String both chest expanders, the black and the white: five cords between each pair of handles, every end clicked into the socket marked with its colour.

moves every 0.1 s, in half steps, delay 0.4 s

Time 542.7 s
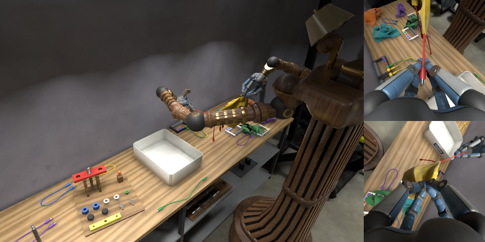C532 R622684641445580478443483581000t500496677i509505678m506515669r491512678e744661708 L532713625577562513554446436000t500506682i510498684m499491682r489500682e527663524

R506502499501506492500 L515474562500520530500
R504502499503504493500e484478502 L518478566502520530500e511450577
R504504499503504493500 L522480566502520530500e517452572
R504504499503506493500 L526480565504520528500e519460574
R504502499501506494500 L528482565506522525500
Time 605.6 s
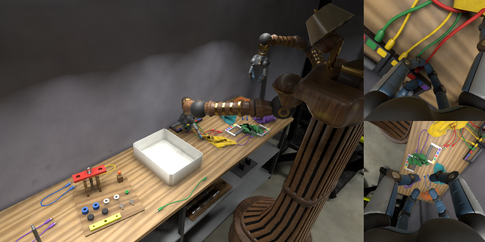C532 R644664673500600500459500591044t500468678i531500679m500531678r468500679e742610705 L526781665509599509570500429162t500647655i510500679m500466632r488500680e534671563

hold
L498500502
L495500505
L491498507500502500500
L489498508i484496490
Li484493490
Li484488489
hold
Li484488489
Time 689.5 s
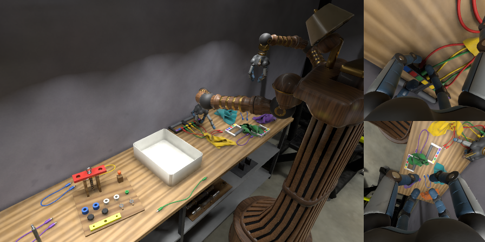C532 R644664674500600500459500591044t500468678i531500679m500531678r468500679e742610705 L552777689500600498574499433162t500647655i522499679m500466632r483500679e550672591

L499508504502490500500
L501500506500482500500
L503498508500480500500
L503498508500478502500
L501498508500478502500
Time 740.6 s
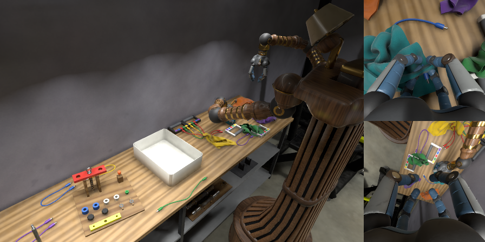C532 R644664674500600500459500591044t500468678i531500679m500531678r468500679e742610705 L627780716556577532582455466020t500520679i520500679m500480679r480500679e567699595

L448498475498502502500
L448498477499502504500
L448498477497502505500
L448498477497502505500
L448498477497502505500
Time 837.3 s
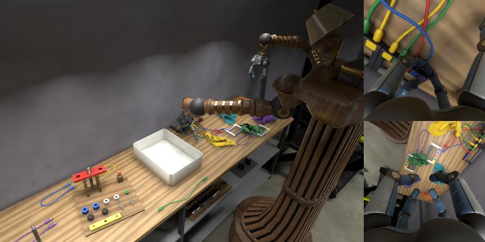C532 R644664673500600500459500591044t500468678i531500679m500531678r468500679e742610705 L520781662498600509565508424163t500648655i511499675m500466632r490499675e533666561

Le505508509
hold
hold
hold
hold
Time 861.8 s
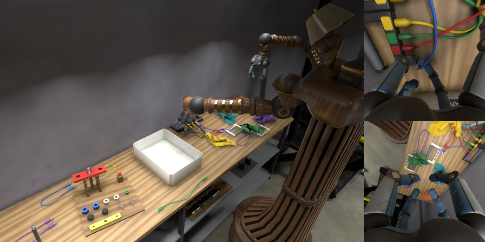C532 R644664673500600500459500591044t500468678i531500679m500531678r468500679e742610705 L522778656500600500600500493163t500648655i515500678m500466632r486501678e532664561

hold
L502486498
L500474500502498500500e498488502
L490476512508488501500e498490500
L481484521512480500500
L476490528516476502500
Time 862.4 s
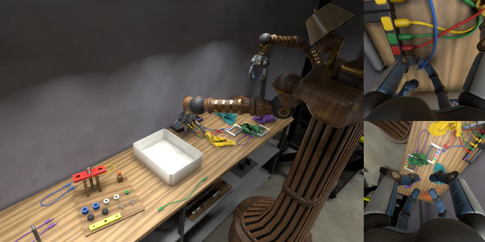C532 R644664673500600500459500591044t500468678i531500679m500531678r468500679e742610705 L522778656500600500600500493163t500648655i515500678m500466632r486501678e532664561

L476496530518472501500
L474498528518472501500
L476500526518476501500
L486506516512484502500e503510506
L497508507507492503500e503508510
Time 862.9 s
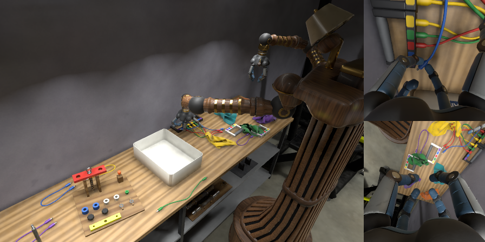C532 R644664673500600500459500591044t500468678i531500679m500531678r468500679e742610705 L517773662498600509600501509163t500648655i515500678m500466632r486501678e531662559

L500504502
hold
hold
hold
hold
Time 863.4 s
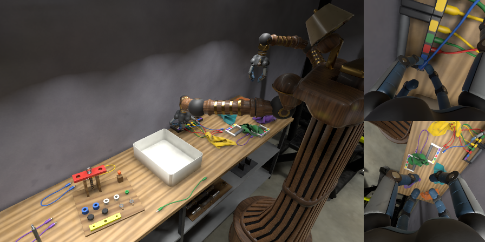C532 R644664673500600500459500591044t500468678i531500679m500531678r468500679e742610705 L512775667495598519597500525163t500648655i515500678m500466632r486501678e531665558

hold
hold
L502502500
L502504500
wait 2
L502502500
hold
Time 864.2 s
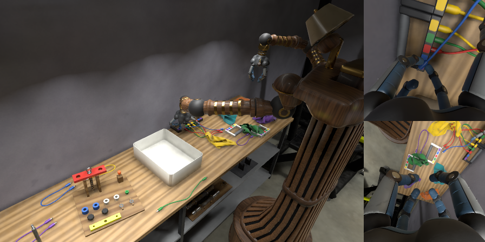C532 R644664673500600500459500591044t500468678i531500679m500531678r468500679e742610705 L512776667495598520597500525163t500648655i515500678m500466632r486501678e531666558

L502502500
hold
hold
L502504500
L502506500
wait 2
L502508500
hold
L502508500
hold
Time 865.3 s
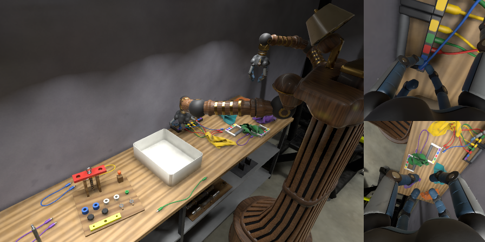C532 R644664673500600500459500591044t500468678i531500679m500531678r468500679e742610705 L512776667494598520597501525163t500648655i515500678m500466632r486501678e532666558

hold
L502508498504500501500
L501510496508500501500
L501510496506500501500
L502508498
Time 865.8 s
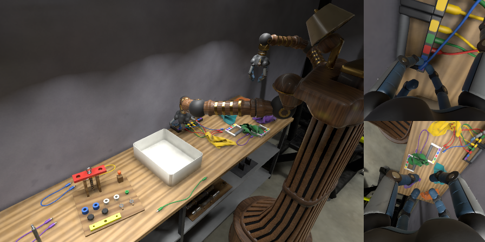C532 R644664673500600500459500591044t500468678i531500679m500531678r468500679e742610705 L512776667494598520597501525163t500648655i515499677m500466632r485501678e532667558

hold
hold
L502504498
L502500498
L500494498
L500490498
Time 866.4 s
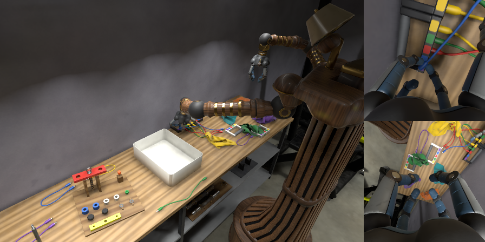C532 R644664673500600500459500591044t500468678i531500679m500531678r468500679e742610705 L512777667493597524597500525163t500648655i515499677m500466632r485502678e531667555

L502488498
L502488500
L502492500
hold
hold
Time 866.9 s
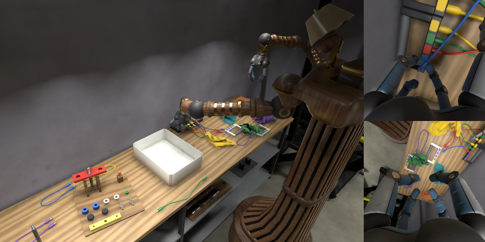C532 R644664673500600500459500591044t500468678i531500679m500531678r468500679e742610705 L512776667494597523597500525163t500648655i515499678m500466632r485502678e531667555

hold
hold
hold
hold
Li484501490r516499490
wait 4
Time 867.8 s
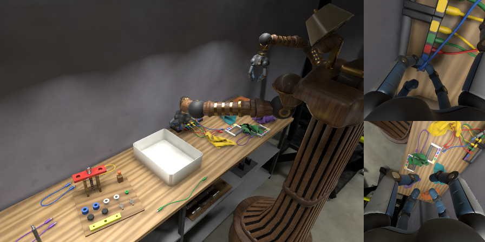C532 R644664673500600500459500591044t500468678i531500679m500531678r468500679e742610705 L512775667494597523597500525163t500648655i515499678m500466632r485501678e531666555

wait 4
L505496495500510500500e501498508
L511496492498520500500
L513498490498528500500
L515498490498534500500
L515498490498536500500
L517498489498536500500e502502500
L516498487498534500500e501500504
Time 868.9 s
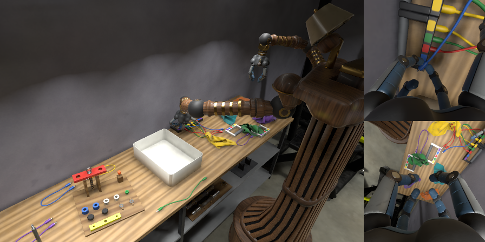C532 R644664673500600500459500591044t500468678i531500679m500531678r468500679e742610705 L513774667495597523598501518163t500648655i514499677m500466632r486501677e530665554

L514498488498534500500e503504504
L515498490498536500500e503506508
L515498490498536500500
L517498489498536500500
L517496489498534500500
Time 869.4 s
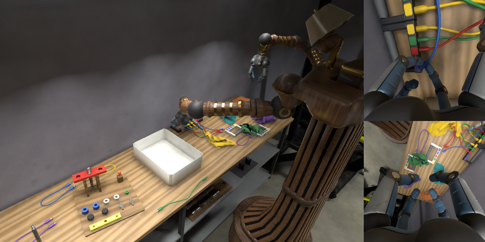C532 R644664673500600500459500591044t500468678i531500679m500531678r468500679e742610705 L517775663503598522598501480163t500648655i514499677m500466632r486501677e530666552

L517498489498534500500
L515498490498536500500
L515502490498534500500e504502516
L515508490498532500500
L511518492498520500500
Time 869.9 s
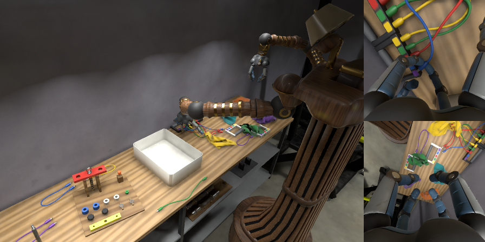C532 R644664673500600500459500591044t500468678i531500679m500531678r468500679e742610705 L521774661509598519587501451163t500648655i514499677m500466632r486501677e530666552

L506528497498508500500
L493524507498508502500
L484514515498510502500
L486506514500508502500
L491502509
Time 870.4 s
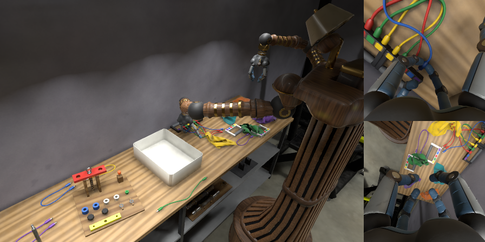C532 R644664673500600500459500591044t500468678i531500679m500531678r468500679e742610705 L524777658514598514569501428163t500648655i514499677m500466632r486501677e531668553

L496498503
hold
hold
hold
hold
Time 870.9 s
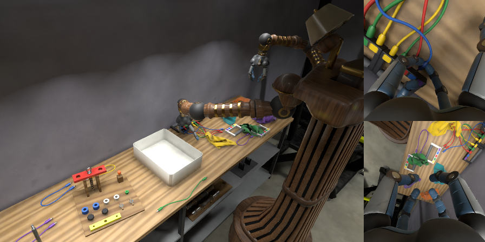C532 R644664674500600500459500591044t500468678i531500679m500531678r468500679e742610705 L521782661514598512564501423163t500648655i514499677m500466632r486501677e533671558

hold
L502498500
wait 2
L500498502500498500500
L499498504500496500500
L499498504
L498498502
hold
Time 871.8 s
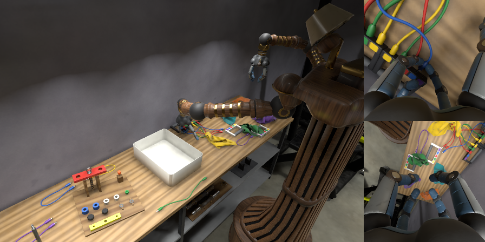C532 R644664673500600500459500591044t500468678i531500679m500531678r468500679e742610705 L521781662513598512564501423163t500648655i514499677m500466632r486501677e533671559

L500498502
L498498502
hold
L500496500
hold
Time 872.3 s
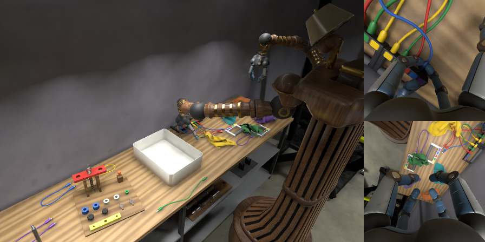C532 R644664673500600500459500591044t500468678i531500679m500531678r468500679e742610705 L520782663513598512565501424163t500648655i514499677m500466632r486501677e533672559

hold
hold
hold
hold
hold
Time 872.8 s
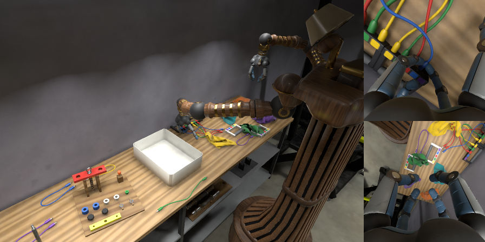C532 R644664673500600500459500591044t500468678i531500679m500531678r468500679e742610705 L520781663513598512565501424163t500648655i514500677m500466632r486502677e534672560

L500498500
L498498500
L498498502
L498498502500500500500
hold
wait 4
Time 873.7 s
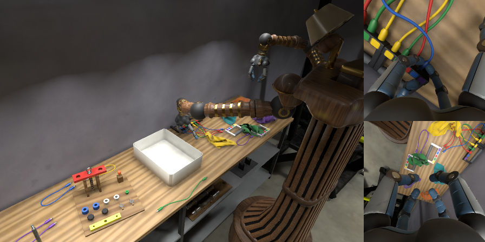C532 R644664673500600500459500591044t500468678i531500679m500531678r468500679e742610705 L519782663513598512565501424163t500648655i514502677m500466632r486503677e534672561

hold
hold
L496498503
L495498505
hold
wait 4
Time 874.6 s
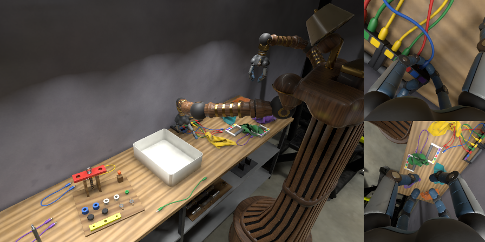C532 R644664673500600500459500591044t500468678i531500679m500531678r468500679e742610705 L519782664513598512565500424163t500648655i514503677m500466632r486504677e534672561

hold
hold
hold
L496498503e505498518
L497498505
L497496505
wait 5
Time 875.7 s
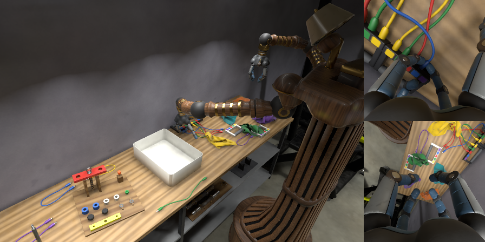C532 R644664673500600500459500591044t500468678i531500679m500531678r468500679e742610705 L518782664513598512565500424163t500648655i514504677m500466632r486505677e534672562

hold
hold
L498498502500498500500
L499498504500496500500
hold
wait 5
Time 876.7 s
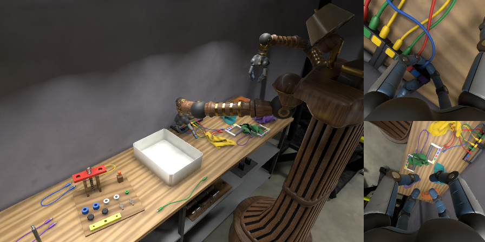C532 R644664673500600500459500591044t500468678i531500679m500531678r468500679e742610705 L518781665514598512566500425163t500648655i514504677m500466632r485505677e535672563

hold
L502498498
L505498495
L505498495
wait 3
Li508500500r492500500
hold
Lr492500500
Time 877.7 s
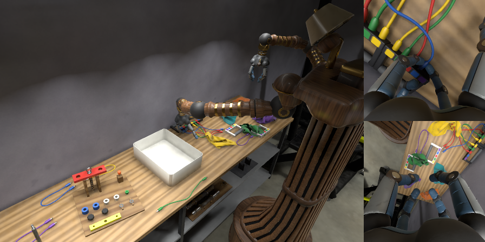C532 R644664673500600500459500591044t500468678i531500679m500531678r468500679e742610705 L519781664513598512566500425163t500648655i514501677m500466632r485502677e534671562

Li509500501
Li509499502r500500501
Li509498503r502500500
Li505498504r504500500
Li497498502r505500500
Li492498500r502500500
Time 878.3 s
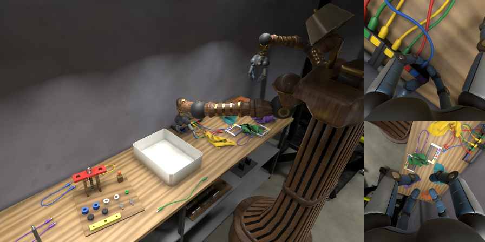C532 R644664673500600500459500591044t500468678i531500679m500531678r468500679e742610705 L519781664513598512566500425163t500648655i520502675m500466632r477502677e534671561

Li492498500
Li490499498r499500500
Li492501497
Li495502496
L502500498i504503499
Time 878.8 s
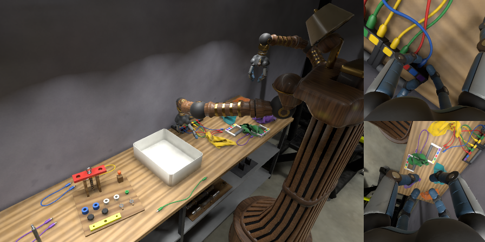C532 R644664673500600500459500591044t500468678i531500679m500531678r468500679e742610705 L519781664513598512566500425163t500648655i521501678m500466632r482502678e534671561

L505498493i508502500
L511498490i508501500r499500500
L514498488i509499502
L516498485498498502500i508498503r498501500
L512498488496494503500i503497503
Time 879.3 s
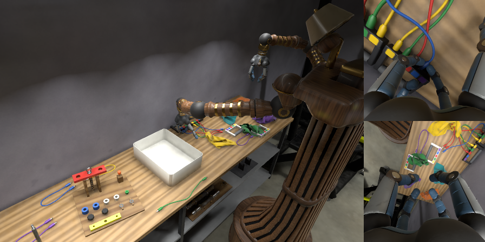C532 R644664673500600500459500591044t500468678i531500679m500531678r468500679e742610705 L519782664513598512566500425163t500648655i514502675m500466632r481502677e534671562

L509496495496492503500i498499501
L506496497498494502500i495500501r500499501
Li494500501r501498501
hold
Lr501498501
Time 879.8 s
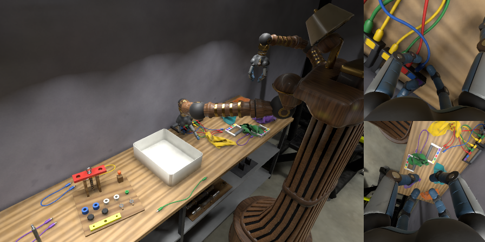C532 R644664673500600500459500591044t500468678i531500679m500531678r468500679e742610705 L522781661512599511568500427163t500648655i524500677m500466632r480503677e533670558

hold
hold
hold
Li492500499r508499499
hold
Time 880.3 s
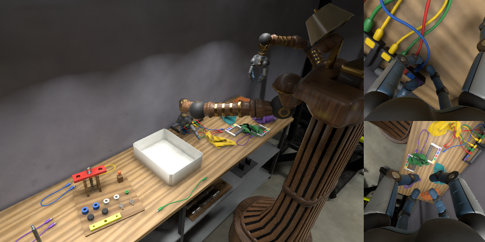C532 R644664673500600500459500591044t500468678i531500679m500531678r468500679e742610705 L522781661511599511570500428163t500648655i518500678m500466632r481500679e533670558

Li491500498
Li490500496
Li489500496
Li489500496
Li488500494
Li485499491
hold
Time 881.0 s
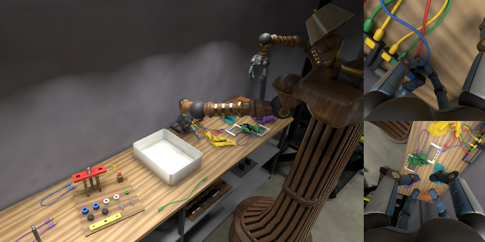C532 R644664673500600500459500591044t500468678i531500679m500531678r468500679e742610705 L522781661511599511570500428163t500648655i511500678m500466632r487499679e533670558

hold
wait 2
L501500504
L499500508
L497500508
L495502507
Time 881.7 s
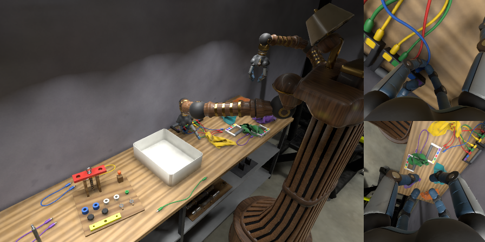C532 R644664673500600500459500591044t500468678i531500679m500531678r468500679e742610705 L522781661511599511570500428163t500648655i505501677m500466632r484499680e533670558

L495502507
Li503494500
Li506490501
Li508488501
L500500502i505488500
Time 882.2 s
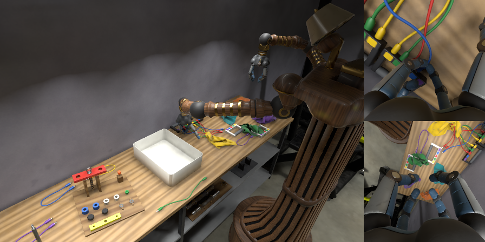C532 R644664673500600500459500591044t500468678i531500679m500531678r468500679e742610705 L521781662511599510570500428163t500648655i504504676m500466632r483502680e533670560

Li491495493r512497494
Li483502490r517497490
Li484503491r516497491
hold
hold
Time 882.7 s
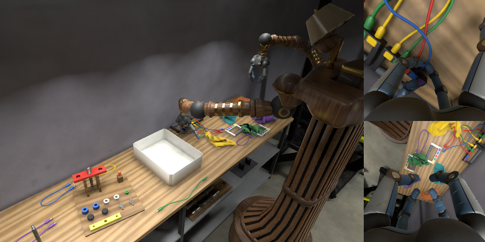C532 R644664673500600500459500591044t500468678i531500679m500531678r468500679e742610705 L521781662511599510570500428163t500648655i512495677m500466632r486503679e534670560

hold
Li486502492
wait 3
L498498502
L495498505
L491498507
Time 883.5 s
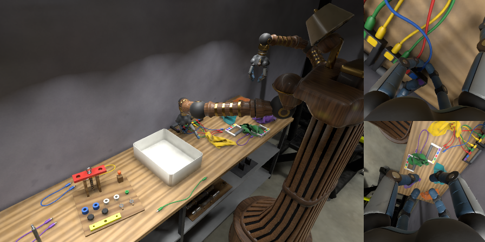C532 R644664673500600500459500591044t500468678i531500679m500531678r468500679e742610705 L521781663511599511570500428163t500648655i511496677m500466632r486503679e533671560

L488498512e508500529
L486498514
L484498515
L486500514
L488500512
L489500510
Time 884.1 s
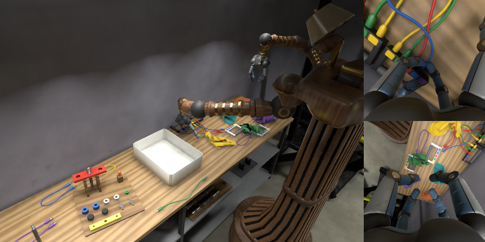C532 R644664673500600500459500591044t500468678i531500679m500531678r468500679e742610705 L520781664511599510570500428163t500648655i511501677m500466632r486509679e534670563

hold
Lr514493492
Li488494493
L500506502
L506506497
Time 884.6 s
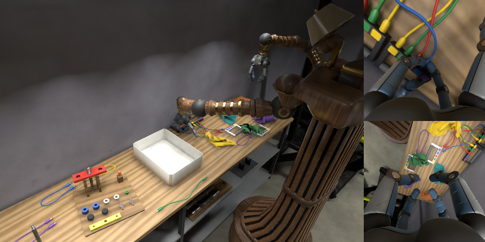C532 R644664673500600500459500591044t500468678i531500679m500531678r468500679e742610705 L517780666511599510570500428163t500648655i510503676m500466632r487509678e535670565

L513506490
L518506485
L520506485
L514504488
hold
hold
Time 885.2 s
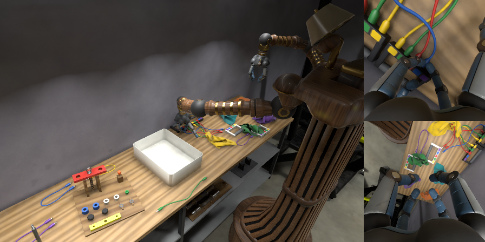C532 R644664674500600500459500591044t500468678i531500679m500531678r468500679e742610705 L519781665511599511570500428163t500648655i509498676m500466632r487504678e534670563

hold
Li508500501r493500500
Lr492500501
Li508500501r492500501
Li508501500r493500501
Lr499500500
